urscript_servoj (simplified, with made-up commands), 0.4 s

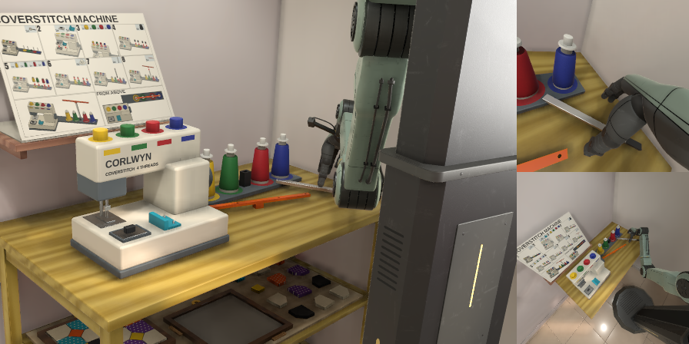R joints 36 22 90 6 -74 10, 632 -340 58, 13 15 -98, 75 -67 0, 108, tips 20 -6 149, 30 119 150, 8 122 150, -13 48 80. Torso joints 594. Base. Camera -704 752 615, 80 -51 -31, -52 -85 6
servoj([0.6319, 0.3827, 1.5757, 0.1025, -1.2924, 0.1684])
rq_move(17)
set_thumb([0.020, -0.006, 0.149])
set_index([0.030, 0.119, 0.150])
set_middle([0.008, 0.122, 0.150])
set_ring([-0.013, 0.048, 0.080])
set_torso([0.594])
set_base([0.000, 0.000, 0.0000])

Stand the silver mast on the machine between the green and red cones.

servoj([0.6007, 0.3856, 1.5737, 0.0597, -1.2903, 0.1873])
rq_move(90)
set_thumb([0.019, 0.013, 0.149])
set_index([0.030, 0.103, 0.150])
set_middle([0.008, 0.104, 0.150])
set_ring([-0.013, 0.048, 0.079])
set_base([0.000, 0.000, 0.0002])
